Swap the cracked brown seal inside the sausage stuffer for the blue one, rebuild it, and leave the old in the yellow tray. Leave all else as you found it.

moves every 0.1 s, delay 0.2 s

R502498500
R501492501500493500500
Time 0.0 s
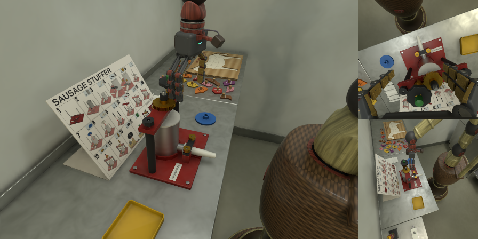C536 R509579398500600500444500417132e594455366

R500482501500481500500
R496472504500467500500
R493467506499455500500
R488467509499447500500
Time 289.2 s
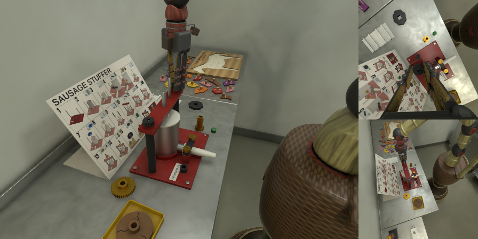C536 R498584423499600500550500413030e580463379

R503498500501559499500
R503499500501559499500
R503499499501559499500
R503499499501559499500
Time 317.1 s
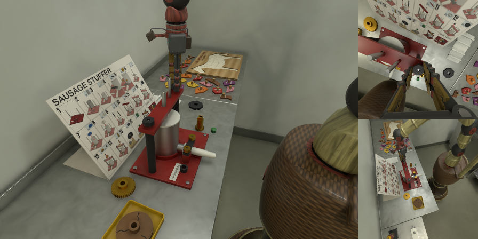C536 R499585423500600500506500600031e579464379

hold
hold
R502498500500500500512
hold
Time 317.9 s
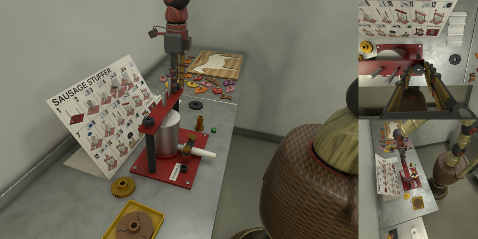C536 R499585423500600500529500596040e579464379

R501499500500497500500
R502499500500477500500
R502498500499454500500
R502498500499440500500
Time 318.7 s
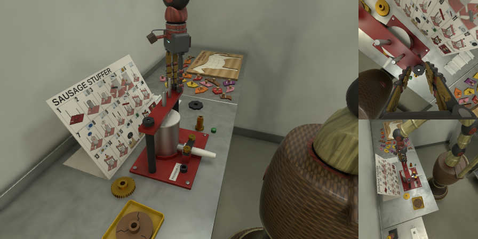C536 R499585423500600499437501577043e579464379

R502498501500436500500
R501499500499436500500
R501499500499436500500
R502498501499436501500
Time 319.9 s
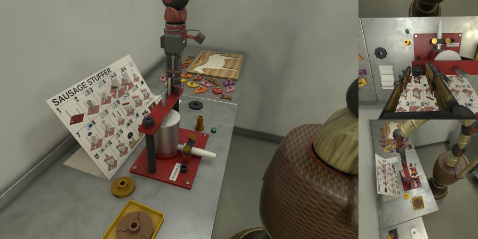C536 R499585423501600500472501404043e579464379

R501499501500500500477
hold
hold
R502498500
hold
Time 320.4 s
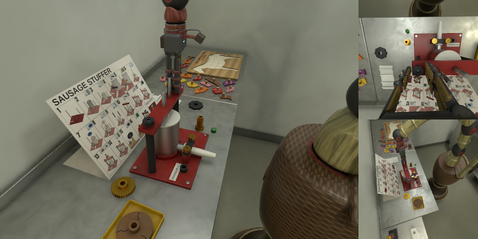C536 R499586423501600500472501404043e578464379

hold
hold
hold
hold
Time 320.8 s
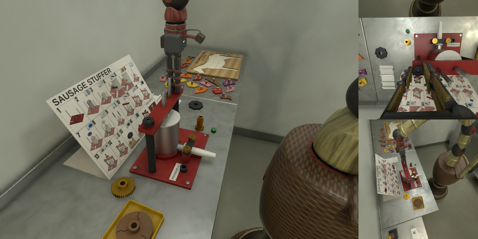C536 R499585423501600500472501404031e578464379

hold
R501498499500506501500
R501498499500517501500
R501498499500526500500
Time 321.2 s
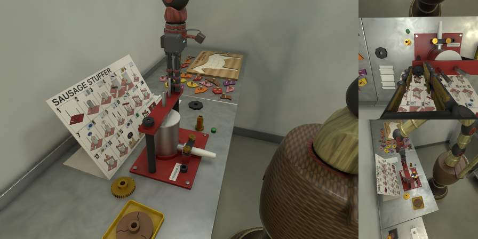C536 R499585423501600500472501404031e579464379

R501498499500529500500
R501498499500530500500
R501498499500530500500
R501498499501530500500
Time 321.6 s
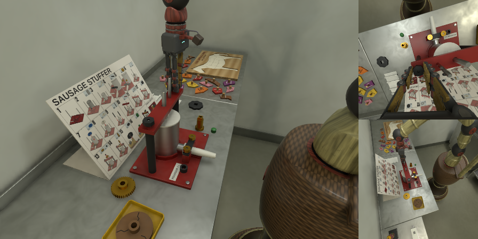C536 R499585423501600500441501419031e579464379

R501498499501530500500
R502498500501531500500
R502498500501531500500
R502498500501530500500
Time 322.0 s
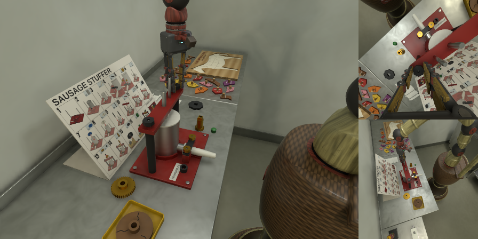C536 R499586423501600500413501450031e579464379

R502498500500529500500
R502498500500530500500
R502498500500530499500
R502498500501530499500
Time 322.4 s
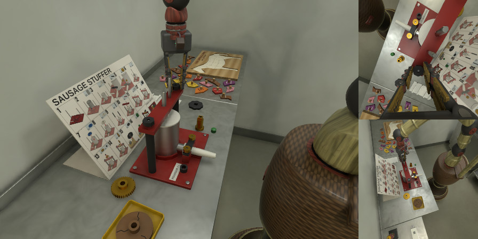C536 R499586423500600500401500490031e579464379

R502498500501529500500
R503498500501529500500
R503498500500530500500
R503498500500530500500
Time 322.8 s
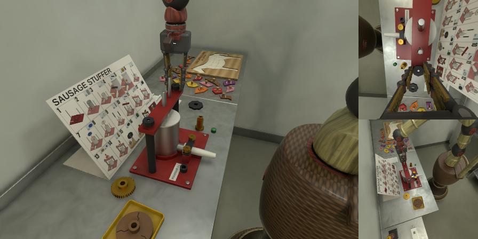C536 R498586423501600500405500531031e579464379

R503498500500530500500
R503498500500527499500
R503498500500520499500
R503498500500513499500
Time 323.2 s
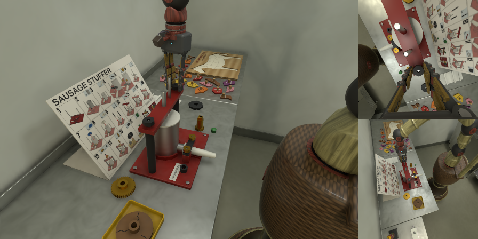C536 R498586423500600500425500567031e579464379

R503498500500511500500
R502498500500497500500
hold
R502498500500494500500
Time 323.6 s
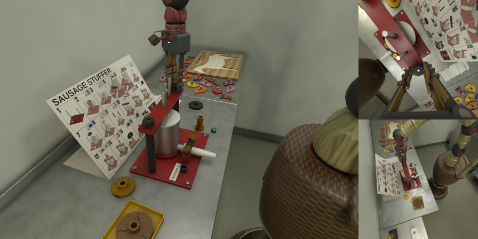C536 R498586423500600500438500579030e579464379

hold
hold
R502498500500498500515
hold
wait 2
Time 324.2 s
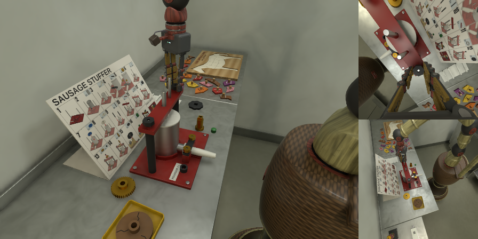C536 R498586423500600500434500575030e579464379

hold
hold
hold
hold
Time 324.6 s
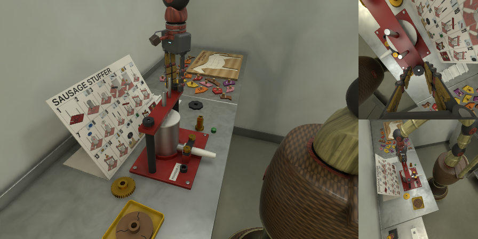C536 R499585423501600500433500574045e579464379

R501493501500499500500
R501481500500498500500
R499467498500491501500
R498455492500479500500
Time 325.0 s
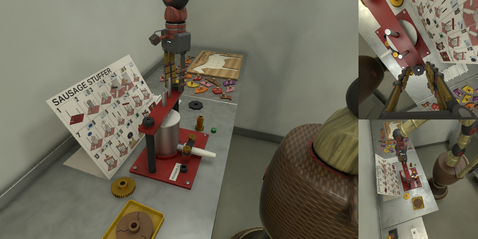C536 R498584423501600500432500573045e579464379

R492454483500469500500
R485461471500462500500
R479475461499458500500
R475489455499455499500
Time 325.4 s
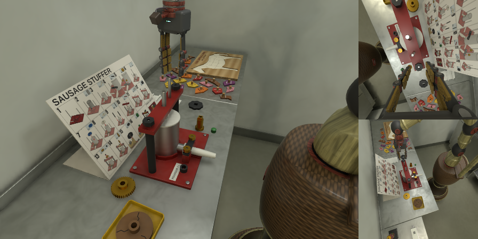C536 R495566416500600501409499542045e584459374

R474500453499452499500
R475508452499450500500
R476512453499448501500
R477516454499447501500
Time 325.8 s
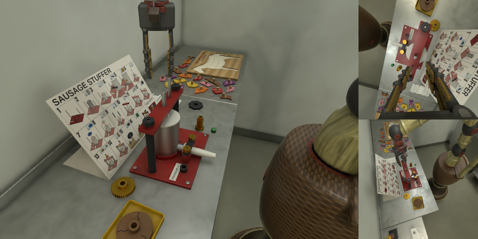C536 R485564400501600501401501486045e580460370

R477517456499446500500
R477519457499446500500
R477522457499446500500
R478523457498446501500
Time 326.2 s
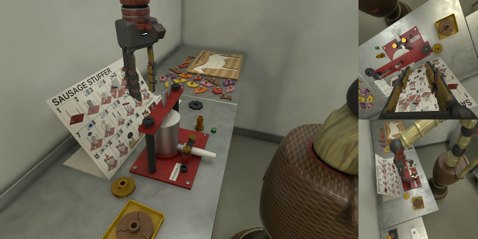C536 R474572379501600501445501417045e570464364

R479526459498446501500
R481531463499447501500
R485539469499448500500
R488546476499450500500
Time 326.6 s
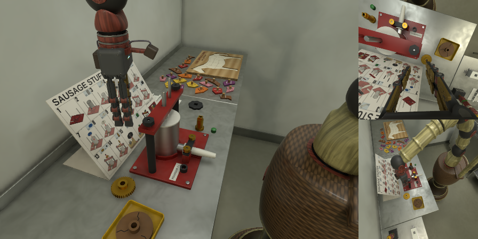C536 R465583362501600501517500401045e560470359

R492550483499453501500
R495552488499456501500
R498552492499460501500
R499552496499464501500
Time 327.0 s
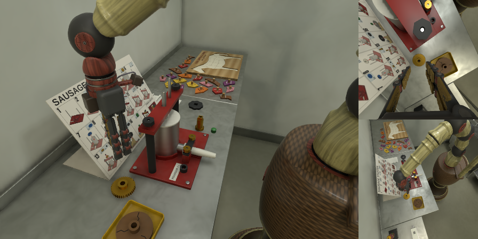C536 R460603353501600501575500434045e550479355

R501546498499472501500
R502535500500483501500
R502521501500492501500
hold
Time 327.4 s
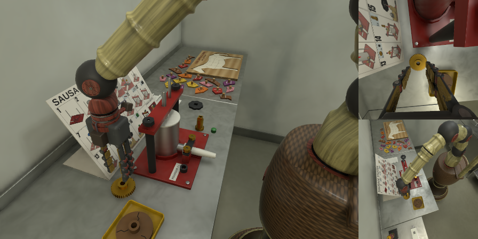C536 R459622352501600500595499468045e542488355

R501500501
hold
hold
R501508500
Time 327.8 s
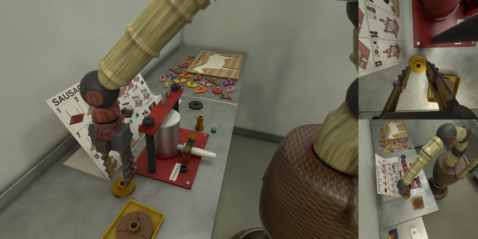C536 R459625352500600500596500471045e541489355

R502517500500501501500
R502522500
R501517500499501501500
R502509501
